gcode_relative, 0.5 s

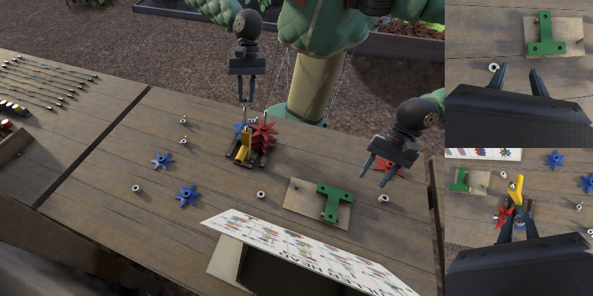R 737 165 207, 42 37 -83, 66 -75 1, 23. L 633 584 68, 56 7 -83, 12 -99 0, 47. Camera 1178 544 698, -40 -47 -79, -71 70 -6

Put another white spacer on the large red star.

T1 G91 G1 X0.0 Y0.0 Z0.0 A0.0 B0.0 C0.0 S0.1
T2 G91 G1 X-4.4 Y52.0 Z-26.3 A-0.3 B0.1 C0.6 S46.6
